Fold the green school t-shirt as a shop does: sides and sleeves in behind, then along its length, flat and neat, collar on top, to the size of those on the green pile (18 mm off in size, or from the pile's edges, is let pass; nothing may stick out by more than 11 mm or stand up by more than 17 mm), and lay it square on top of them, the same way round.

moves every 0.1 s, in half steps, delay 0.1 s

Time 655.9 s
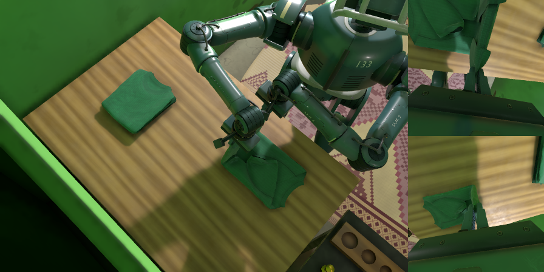C566 R531776364490599510429486569006e501721425 L559776392490599510430486570006e620740341

R488500510 L488500510 B502508500
R490500511 L490500511 B502507500
R491500509 L491500507 B502506500
R493500505 L493500505 B501505500
R495500505 L495500507 B501504500
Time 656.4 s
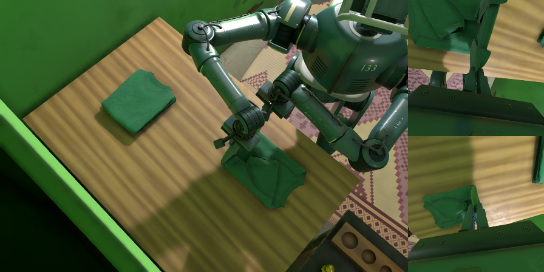C566 R532776363490599510429486569006e502722425 L559776392490599510429486569006e621739341

R495500505 L497500506 B501503500
L498500502
L498500500
hold
hold
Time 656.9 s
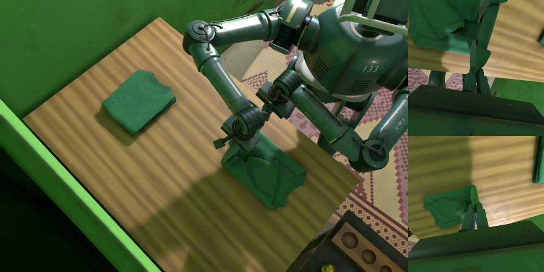C566 R531776363490599510429486569006e503722425 L559776392490599510430486570006e621739341

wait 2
R505506497 L505506497
R509512491502500502500 L509512491502500502500
R512518488504500503500 L514516488504500503500
R514518486504500503500 L516518488504500503500
R516520486502500502500 L516520486504500503500
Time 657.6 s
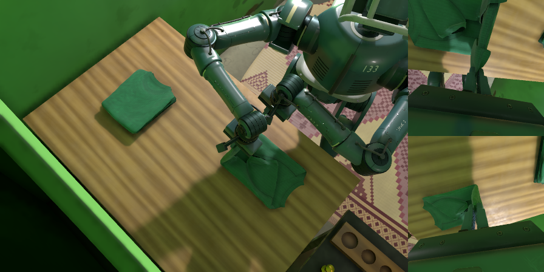C566 R533779362489599511429484569006e504722423 L561778390489599511430484569006e623741339

R516522486501500504500 L517522484503500505500
R519524483503500505500 L519524483503500505500
R519524483505500505500 L519524483504500503500
R521526481 L521526483504500503500
R521526481504500503500 L521526481503500505500
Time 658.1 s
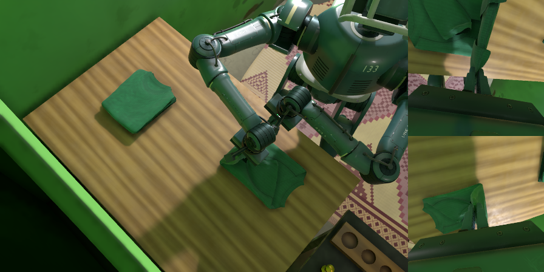C566 R538785357485598514430479568006e507724415 L566785386486598515430480569006e630747334

R521528481503500505500 L521528481503500505500
R521528479503500505500 L521528479505500505500
R523530479503500505500 L523528479505498505500
R524530477505500505500 L524528477505498505500
R524530477505500505500 L524530477503500505500
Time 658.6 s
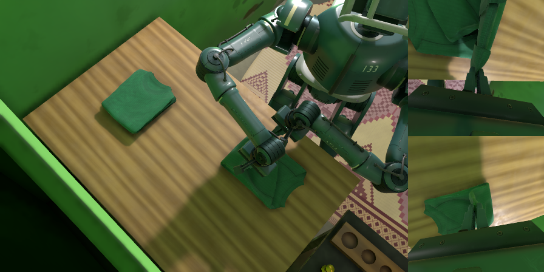C566 R544792352482597518431474568006e513728406 L572792381481597518431474567006e641753329

R524530477503500505500 L524530477503500505500
R524530477503500505500 L524530477503500505500
R524530477503500505500 L522530477505500505500
R524530477503500505500 L524530477506500503500
R524530477504500503500 L524530477506500503500
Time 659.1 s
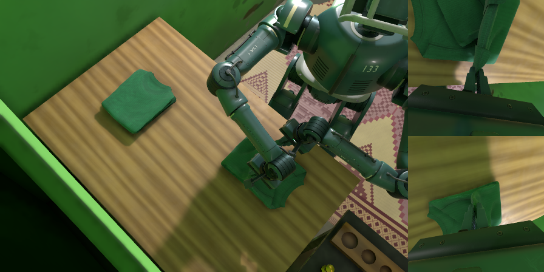C566 R550800346477595522432469567006e521732397 L578800375477595522432468566006e653759326

R524530477504500503500 L522530477503500505500
R522528477503500505500 L522530477503500505500
R521528479503500505500 L521528479503500505500
R521526479503500505500 L521526479504500503500
R521524481504500503500 L519524481504500503500
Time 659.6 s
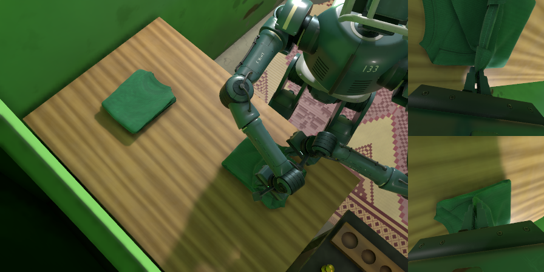C566 R556808340474593525433464565006e531737389 L584808369474593525433464565006e666764326

R519524481504500503500 L519524481503500505500
R519524483503500505500 L519524481503500505500
R519522483 L519522483504500503500e532502501
R517520484502500502500 L515520484504500503500
R512518486504500503500 L515518484
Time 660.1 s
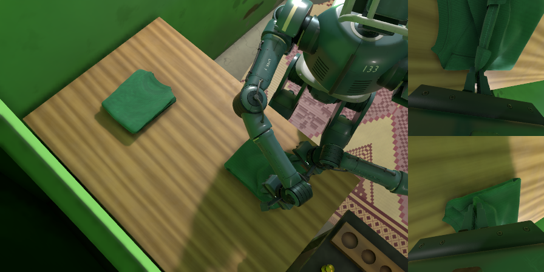C566 R561814335472592528435460564006e541742384 L590814364471592528435460564006e676766326

R514518488 L514516486502500502500
R512514490502500502500 L512514490502500502500
R507508493 L505508495
hold
L500500500
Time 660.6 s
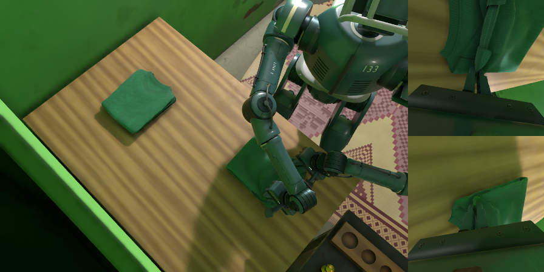C566 R564817332470591530435458564006e549746381 L592817361470591530435458564006e681767327

hold
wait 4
R500502498 L502502498502500502500
R503506496502500502500 L505506495
R505508497 L507508493504500503500
R505510497502500502500 L507508491503500505500
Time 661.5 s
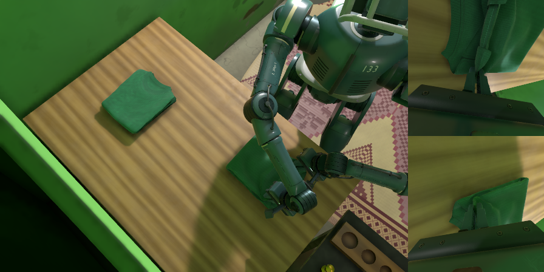C566 R565818332469590530436457563006e550746381 L593818361469590530436457563006e682767327

R505510495502500502500 L507510491503500505500
R507510495504498503500 L507510491503500505500
R507510495 L509510491505498505500
R505510495502500502500 L509510491
R503508494502500502500 L507508493504500503500
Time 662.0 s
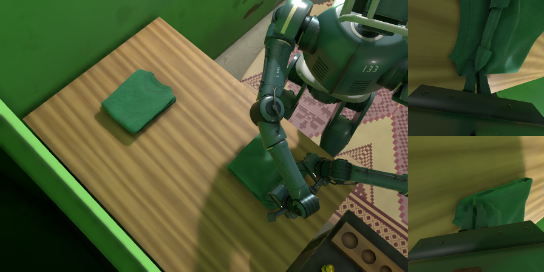C566 R566821331468589532436455562006e555749379 L595821358465588534437452561006e687769328

R503508496502500502500 L505506495504500503500
L503504496
hold
L500500500
hold
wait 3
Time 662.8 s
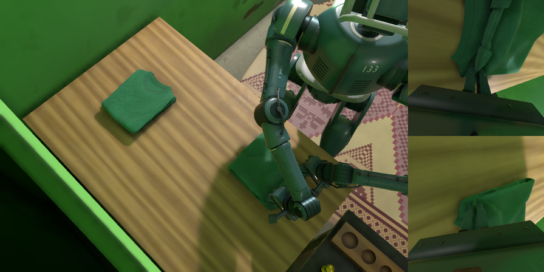C566 R566822330466588533437453562006e558750379 L596822357464587535438450560006e689769329

R500500500500500500507 L500500500500500500507
hold
hold
hold
R500500500500500500507 L500500500500500500507
hold
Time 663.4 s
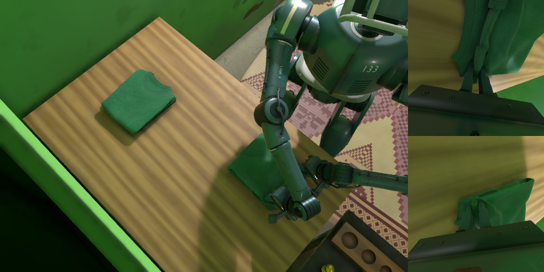C566 R566822330466588533437453562013e558750379 L596822357464587535438450560013e689769329

R500498500 L500498500
R502492498 L502494498498500500500
R505488497498500498500 L505490497496500497500
R507486493497500495500 L505486495495500495500
R507484493495500495500 L507484493493502493500
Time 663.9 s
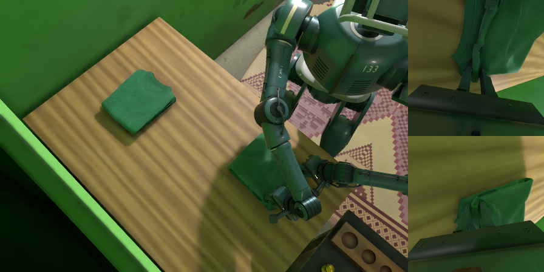C566 R567820330467589532436454562020e558749379 L596821357465587534437451561020e690768329

R507482493495500495500 L507482493493502493500
R505480493493500493504 L507482493491500491504
R505480495491500491500 L505482495491500491500
R505480495489500490512 L505482497490500488513
R505482495490500488500 L505482497488500488500
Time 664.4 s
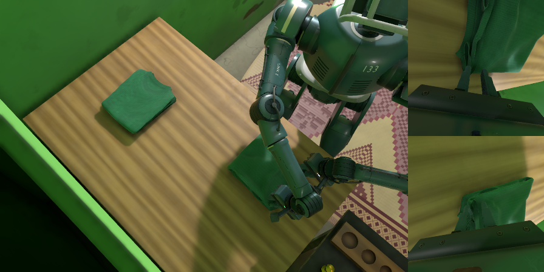C566 R568816328472592527434461564024e553745379 L598816355471592528435460564024e687765327

R505484497490500488509 L505482495488500488509
R503484496489502490500 L503484494490500488500
R502486498491500491507 L503486496489500490507
R502488498491500491500 L502486498491500491500
R500490498493500493500 L502488500493500493500
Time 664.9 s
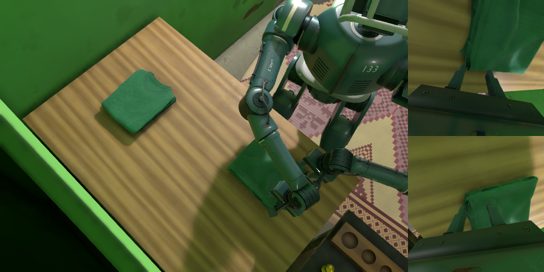C566 R570811327481597518431474567049e545742382 L599812354481597518431474568049e681761324

R500492500495500495500 L500492500495500495500
hold
hold
hold
R500506500500500500503 L500506500500500500503
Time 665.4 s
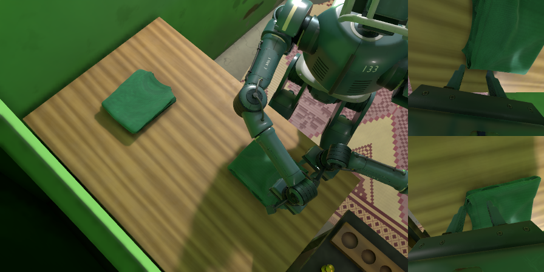C566 R570810327485598514430479568049e541741383 L599810354485598514430479568049e678759324

R500514500500500498500 L500514500500500498500
R500518498 L500518502498500498500
R500520498498500498500 L500520502498500498500
R500522498 L498522502498500498500
R500526498496500497500 L498524502498500498500
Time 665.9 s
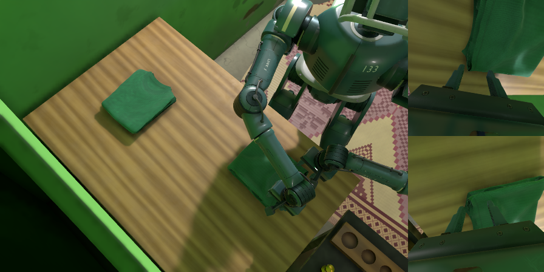C566 R570814327487598513430481568052e541743383 L599814354486598513430481569052e678761324

R500526498 L498526500
R500526498498500498500 L500526500496500497500e494504501
R502526498498500498500 L500524502
R500524498496500497500 L498524502
R500522498 L500524502498500498500
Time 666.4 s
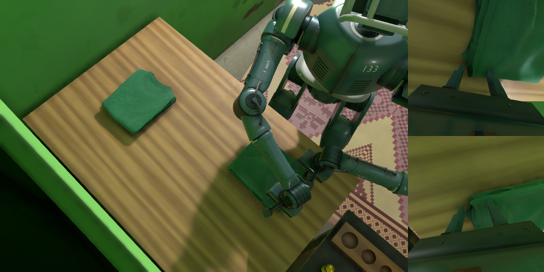C566 R570821326488599511429484569052e541746384 L599820355488599511429484569052e676763325

R500522498498500498500 L500520500
R502518498 L498518500498500498500
R500514498 L498514500
R500508498498500500500 L500508500498500500500
L500504500
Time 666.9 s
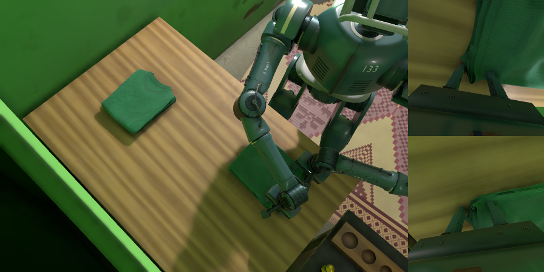C566 R570825326490599510429485569051e542749384 L599825355490599510429486569051e675765326

hold
R500504500
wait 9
R500504502502500500496 L500504502502500500495
R498504502502500500492 L498504502502500500491
R497504504502500500500 L495504503504500503500
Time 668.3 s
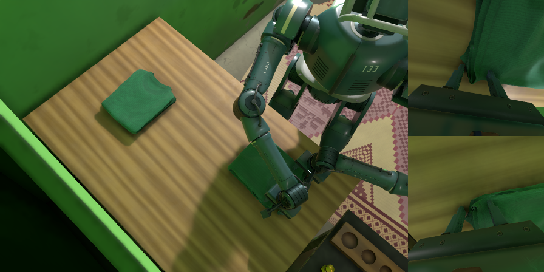C566 R570825326489599510429486569049e542749384 L599825355490599510429486569050e674765326

R495504503502502502494 L497504504502500502495
R495504503504502503500 L497504504502500502500
R497504504504500503496 L497504504504500503496
R497504504 L495504503
R497504504502500502496 L498504502504500503496
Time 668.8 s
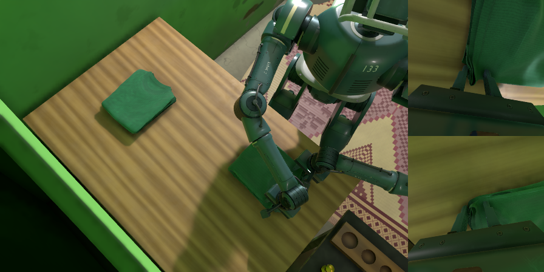C566 R569825327487598512430482569034e542749384 L597825356487598512430483569034e675766326

R495504503504500503500 L495504503504500503500
R497504504504500503495 L498504502504498503495
R495504505503500505500 L495504503503500505500
R495504503503500505500 L497504504503500505500
R498504502504500503500 L497504504504500503500
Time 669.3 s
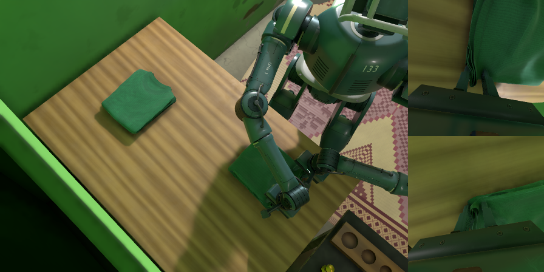C566 R568825328485598515430479568026e543749383 L597825357485598515430479568027e676767326

hold
hold
hold
hold
R497504504502500502497 L497504504504500503496
R495504505505500505492 L495504505505500505490
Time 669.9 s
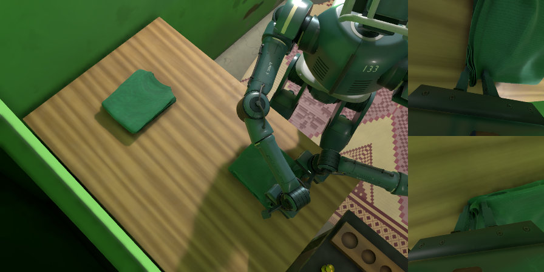C566 R568825328483597516431477568026e544749383 L597825357484597516430477568026e677767326

R495504505 L495504505
R497504504502500500495 L497504504502500500497
R495504503 L497502504502500500500
R495504503500500500495 L497502504502500500495
L497504504
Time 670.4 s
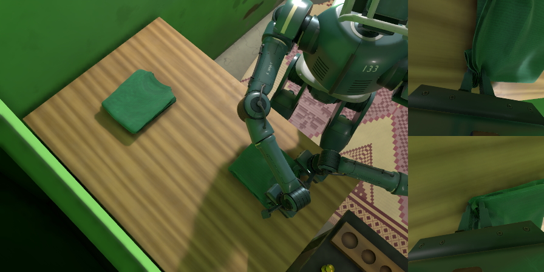C566 R567824329481597518431474568013e545749383 L595825358481597518431474568012e677767327

R497506504
L500504502
R498506502
R498506502500500498494 L500504502500500498496
hold
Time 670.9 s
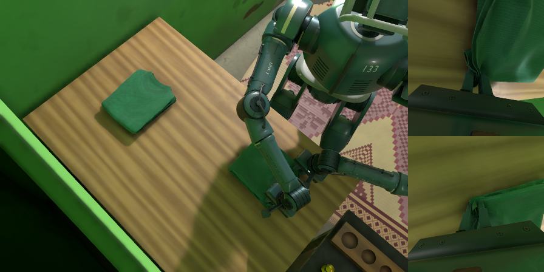C566 R567824329481597518431474568011e544749383 L595825358481596518431474568009e677767327

hold
L502506500500500500500
R500508502500500500495
hold
hold
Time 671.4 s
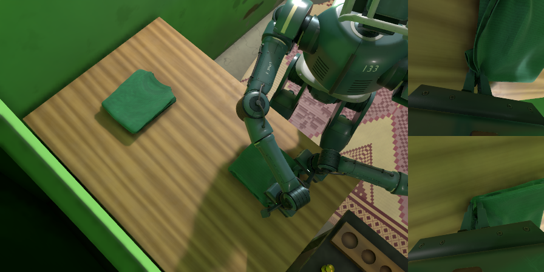C566 R567824329481597518431474568008e544749383 L595824358481596518431474568008e677767327

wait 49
R498504502 L500500502
R498496502502498500500 L499492504
R495490503 L497486504502500500500
R495484503502500502500 L497482504
R495480505 L495478503502500502500
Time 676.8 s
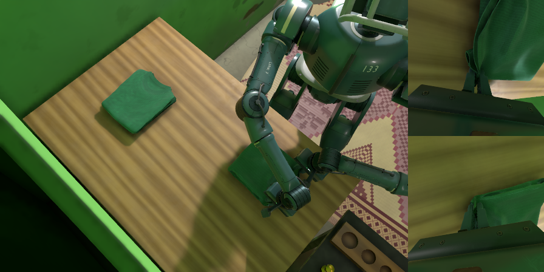C566 R566822330481596519431473567008e544748383 L595822359481596519431473567008e677767326

R495476505502500502500 L495476505504500503500
R495474503 L495476505
R495474503504500503500 L495476503502500502500
R495478503 L497476504502500502500
R497478504502500502500 L497478504
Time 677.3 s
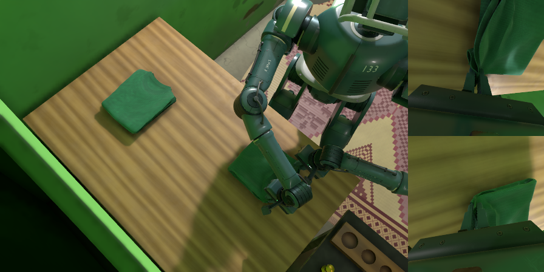C566 R565816331479596521431471567008e542744383 L594816360479596520432471567007e676765326

R497480504502500502500 L497482504502500500500e497486495
R497486504 L497486504
R498494502 L498492502502500502500
R498498500
hold
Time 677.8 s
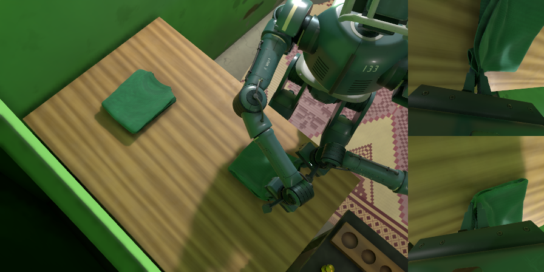C566 R565812331478595521432470566008e541742384 L593812360478595522432469566007e676763325

hold
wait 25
R497494504 L498494502
R493486507 L495486505
R491482509 L491482509498500498500
R491480509 L490482511
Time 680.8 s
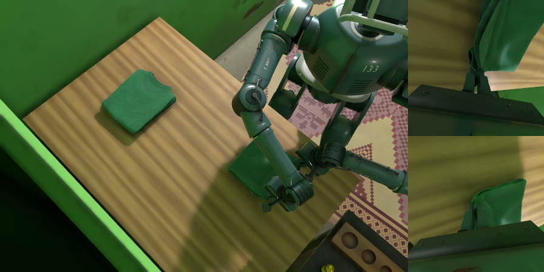C566 R564811332478595521432469566008e540741384 L592811361477595522432469566007e675762325

R488478510498500498500 L488478510
R486476510 L488476512498500498500
R486474512498500498500 L486474512
R486472512498500498500 L486474512498500498500
R484472514498500498500 L484470512498500498500
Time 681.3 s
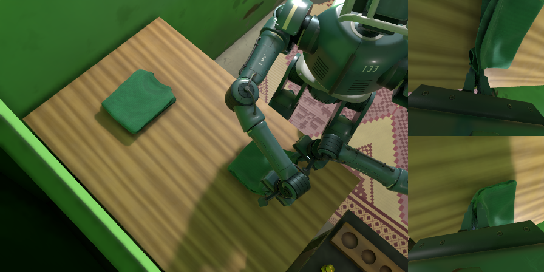C566 R561805335480596520431471567008e534737387 L589805364479596520431471567007e669760324

R484470514496500497500 L484470514496502497500
R484468514496500497500 L484468514496502497500
R482466513496500497500 L483466516497500495500
R480464513497502495500 L481464515497500495500
R479464515497502495500 L480464513495500495500
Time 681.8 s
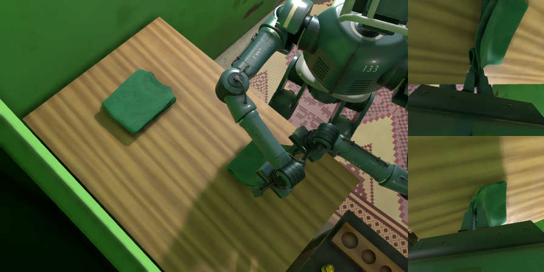C566 R556797338482597517431475568008e527732392 L585797367482597518431475568007e660755324

R477462515495502495500 L478462513495500495500
R475460516495502493500 L477462515493502493500
R473460516493502493500 L478460513493504493500
R474460512493502493500 L478460511493504493500
R476460509493504493500 L481460507493502493500
